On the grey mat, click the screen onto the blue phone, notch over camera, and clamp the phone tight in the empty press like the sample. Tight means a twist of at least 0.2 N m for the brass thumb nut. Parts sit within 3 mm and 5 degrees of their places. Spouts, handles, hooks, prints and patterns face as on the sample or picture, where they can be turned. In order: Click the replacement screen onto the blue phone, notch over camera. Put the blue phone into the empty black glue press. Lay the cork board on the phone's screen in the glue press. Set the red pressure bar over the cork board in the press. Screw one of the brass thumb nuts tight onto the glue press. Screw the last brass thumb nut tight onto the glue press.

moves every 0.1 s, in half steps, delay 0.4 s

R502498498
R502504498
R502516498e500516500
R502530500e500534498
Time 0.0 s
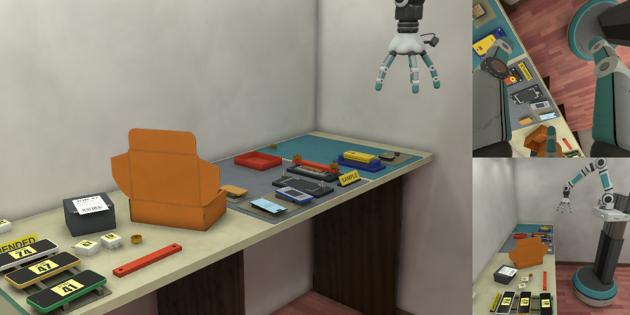C518 R623573641500600500443500418158t500410647i585472647m553573647r447573647l415472647e657447569

R502542500e500544500
R502550500e498544506
R502546498e498542504
R502540498e500540500
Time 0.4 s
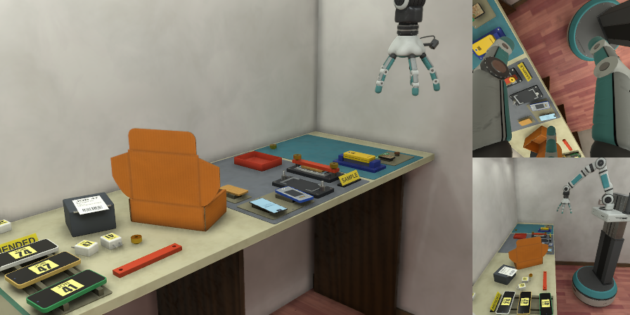C518 R623577641500600500443500418158t500410647i585472647m553573647r447573647l415472647e657451569

R502536498e500540498
R502540498e500540500
R502540498e500540500
R502538498e500540498
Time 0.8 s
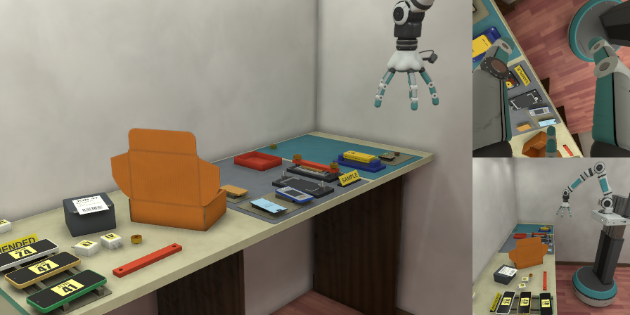C518 R623587641500600500443500418158t500410647i585472647m553573647r447573647l415472647e657460570

R502528500e502538494
R502514500e505528492
hold
hold
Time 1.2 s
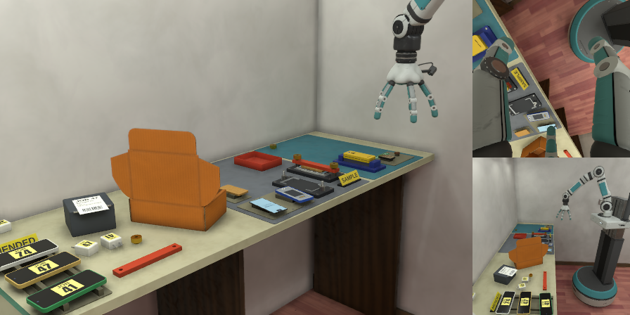C518 R623597641500600500443500418158t500410647i585472647m553573647r447573647l415472647e657469570

hold
hold
hold
Ri502499499l498499499
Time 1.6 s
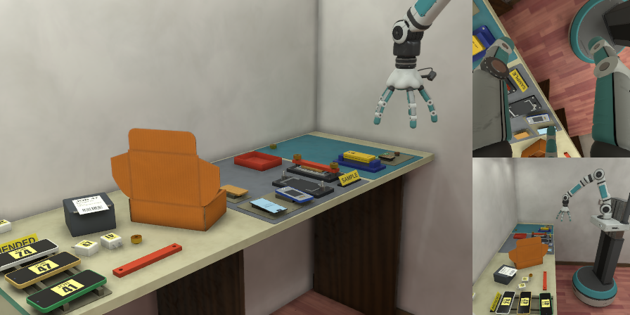C518 R623598641500600500443500418158t500410647i585472647m553573647r447573647l415472647e657472569

Ri510497495l490497495
Ri519494490l481494490
Ri518494489l482494489
Ri517495487l483495487
hold
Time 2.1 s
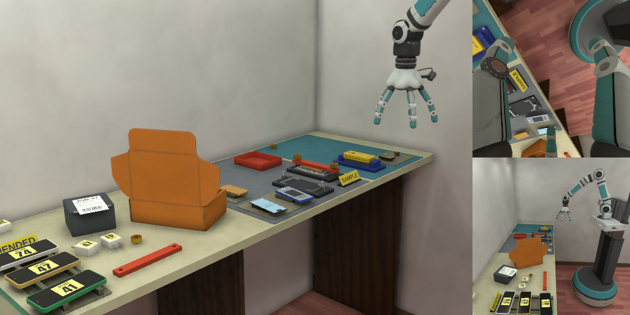C518 R623598641500600500443500418158t500410647i588471645m553573647r447573647l412471645e657472569

Ri509497492l491497492
hold
Ri504498496l496498496
R500500496500504500500t500504500m498497500r502497500
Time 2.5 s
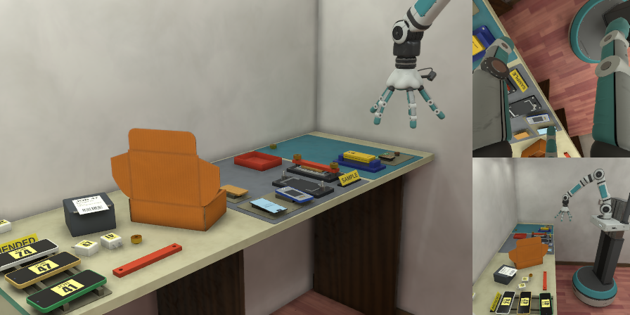C518 R623598641500600500443500418158t500410647i607466635m553573647r447573647l393466635e657472569

R501500492500510500500t500507500m496494500r504494500
R501498482500526500500t500510500m494492500r506492500
R500498470500548500500t500510500m494492500r506492500
R497498458500566500500t500508500m494492500r506492500
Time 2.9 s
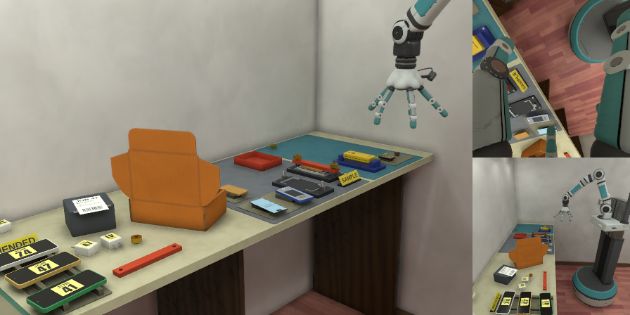C518 R623599641500600500442500418158t500411647i612463630m552572647r448572647l388463630e657472569

R495498450500578500500t500506500m494492500r506492500
R496498446500584500500t500505500m494491500r506491500
R496498446500586500500t500506500m494491500r506491500
R496498446500588500500t500507500m494491500r506491500
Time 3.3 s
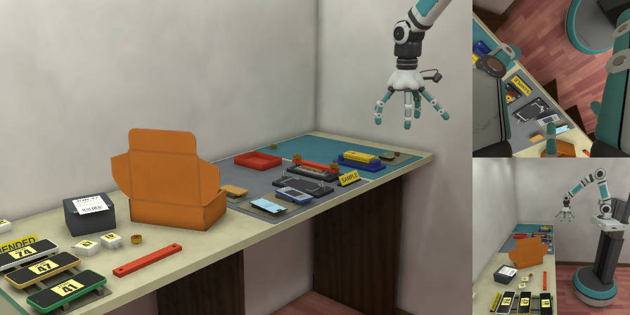C518 R622599635500600500418500442136t500424647i612463629m545561647r455561647l388463629e658471565

R496500446500588502500t500508500m493491500r507491500
R498500446500588502500t500508500m493491500r507491500
R498500446500586500500t500508500m493491500r507491500
R496506448500586500500t500508500m493491500r507491500
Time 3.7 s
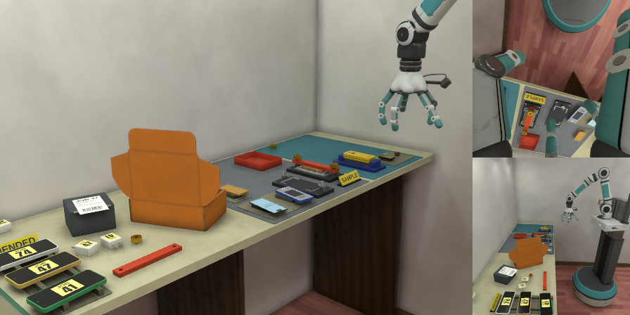C518 R621598623500600500400500504114t500432647i612463629m537551647r463551647l388463629e660469557

R496520448498588500500t500508500m497496500r503496500
R496542448498588502500t500508500m497496500r503496500
R496566448500586502500t500509500
R497580450500582500500t500505500
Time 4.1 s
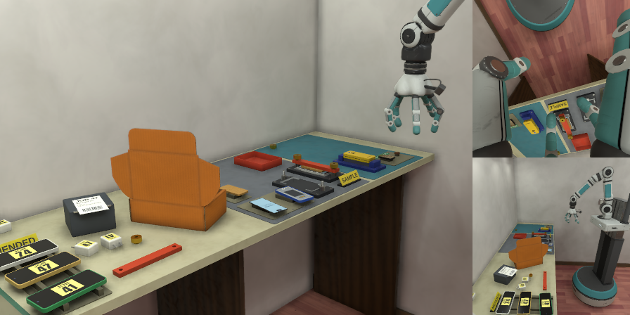C518 R620599611500600501424499565089t500442647i612463629m529540647r471540647l388463629e664467550

R497588454500576500500t500506500
R498584466500558502500t500504499m498497499r502497499
R499574480500534502500m500500499r500500499
R501552490500516502500t500501500
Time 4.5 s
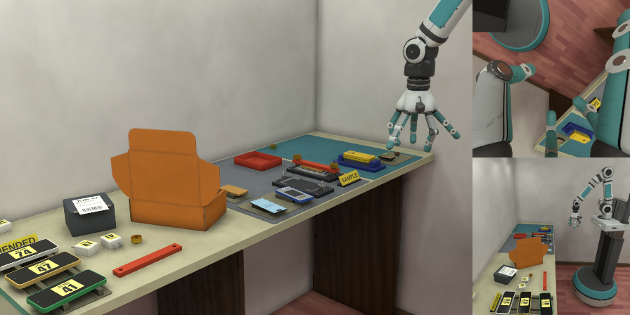C518 R619612599500600501478500598076t500452647i612463629m526536647r474536647l388463629e659468553

R502530496m501501500r499501500
R502512500
R502502500500500500500
hold
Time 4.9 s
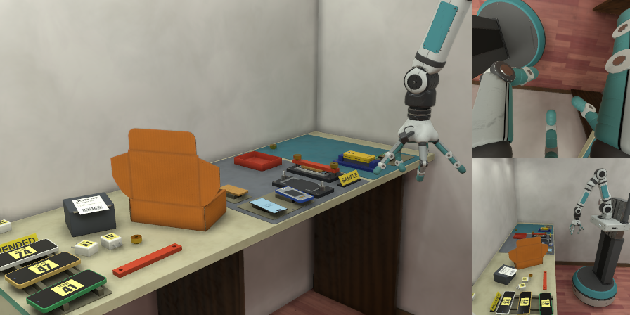C518 R619629594500600500509500600072t500456646i612463629m526536646r474535646l388463629e648473564

hold
hold
hold
R504498500
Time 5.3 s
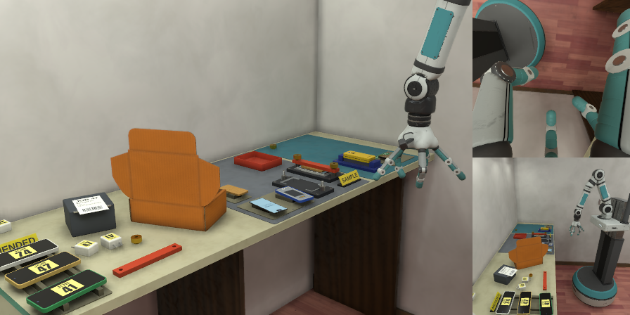C518 R619630594500600500509500600073t500456647i612463629m526536646r474536646l388463629e646474565

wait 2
R502498500
B502501500
B508504500
B516508500
B524512500
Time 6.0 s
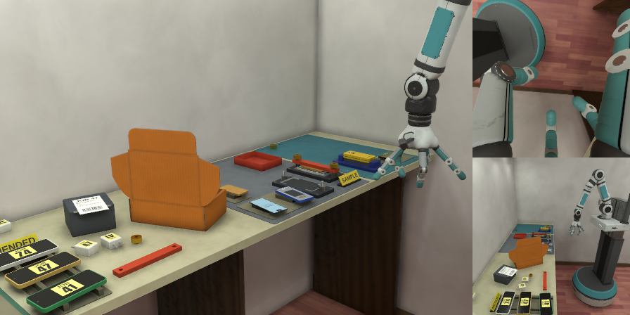C518 R619630594500600500509500600073t500456647i612463629m526536646r474536646l388463629e646474565

B532515500
B538518500
B543520500
B547522500
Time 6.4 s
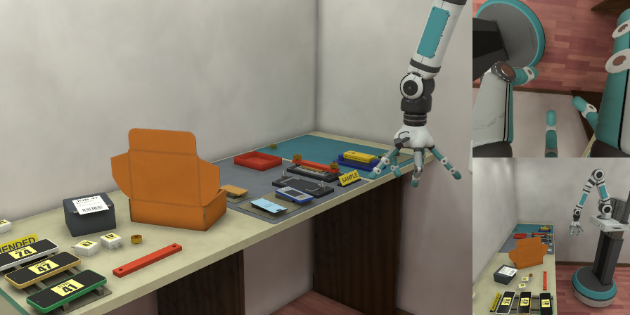C518 R613630595500600500509500600073t500456647i612463629m526536646r474536646l388463629e640474566

B550524500
B552525499
B552525499
B551524500
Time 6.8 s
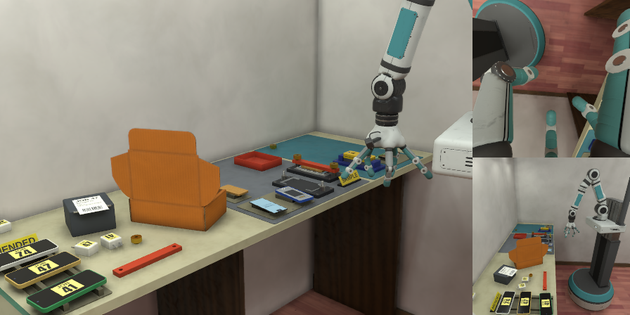C518 R592630598500600500509500600073t500456647i612463629m526536646r474536646l388463629e619474570

B549523500
B546522500
B542520500
B537517500
